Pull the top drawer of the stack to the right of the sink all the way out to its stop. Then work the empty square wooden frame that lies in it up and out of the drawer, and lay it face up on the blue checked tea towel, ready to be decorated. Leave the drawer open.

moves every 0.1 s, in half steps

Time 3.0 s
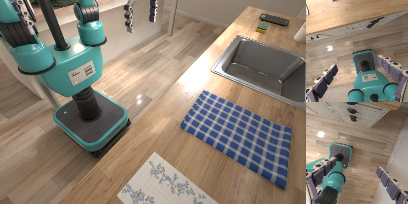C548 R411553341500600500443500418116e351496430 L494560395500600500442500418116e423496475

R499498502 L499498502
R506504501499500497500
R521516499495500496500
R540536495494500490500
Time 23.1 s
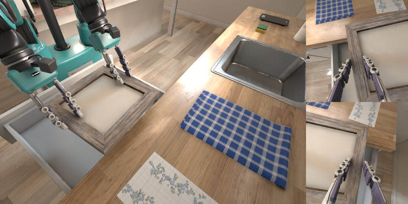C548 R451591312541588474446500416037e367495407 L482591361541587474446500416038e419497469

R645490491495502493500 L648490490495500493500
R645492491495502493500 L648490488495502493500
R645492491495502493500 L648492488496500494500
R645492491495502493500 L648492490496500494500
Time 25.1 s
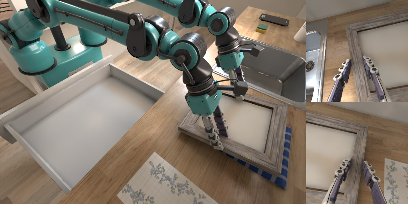C548 R555595303550579465443500418037e428542378 L588594350550579464442500418038e472541441

R504524500 L506524501
R500524500 L502526501
R500526500 L500526500
R501528498 L500528500
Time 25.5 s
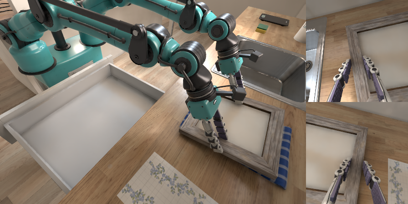C548 R556599303550579465443500418038e430545378 L589599350549579465443499418038e473544440

R501526498 L500526500
R498516499 L498516499
hold
L497500501
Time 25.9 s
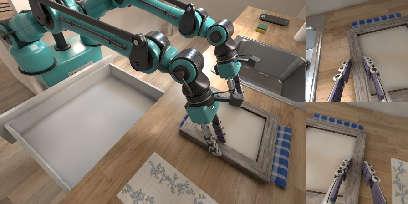C548 R556603303551579466443501418038e430545377 L589602350550579464443499418038e473544440

hold
hold
hold
R497500501497502501540 L497500501501500498540
R497500501497502501540 L497500501501500498540
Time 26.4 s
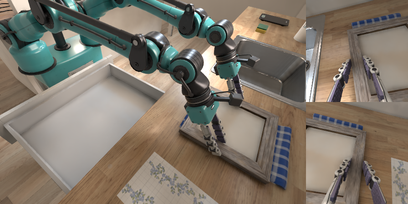C548 R556603303551579465443501418039e430545377 L589602350550579464443500418042e473544440

R497498501497500501540 L497500501501500498540
R499498502500500500535 L498500499500500500529
R499496502500500500500
hold
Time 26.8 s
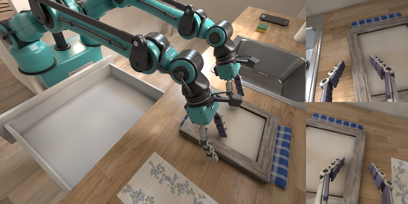C548 R556603303551579465443500418080e430545377 L589603350550579464442500418080e473544440

R493488505 L493488505
R484476510 L486476511
R471458519 L472458520
R456440530 L456440530
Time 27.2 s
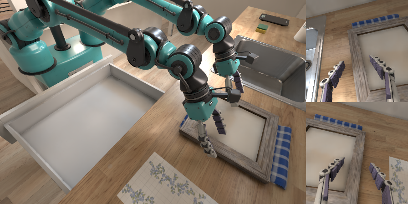C548 R554600304551579465443500418080e428541378 L587600352550579464443500418080e472540441

R441428543 L440428542
R425422553 L425420553
R418420558 L416420557
R416424559 L416424559
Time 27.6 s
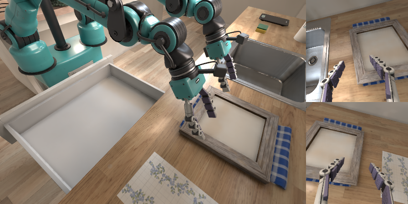C548 R543588312551579465443500418080e418524385 L576588359550579464442500418080e462524448

R424434554 L424434554
R439446543 L439446543
R458462531 L458462531
R476478517 L476478517
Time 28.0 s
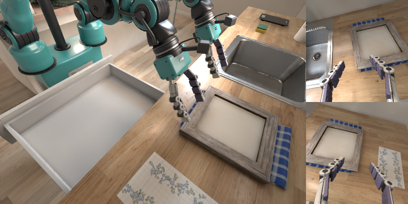C548 R533580319551579465443500418080e408513391 L566580366550579464442500418080e453513455

hold
hold
hold
hold
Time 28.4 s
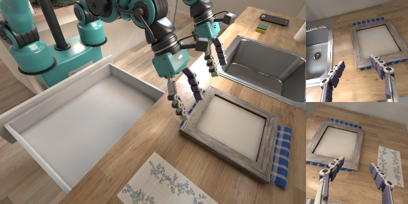C548 R533579319550579465443500418080e407512391 L566579367550579464443500418080e452512456

hold
hold
hold
hold
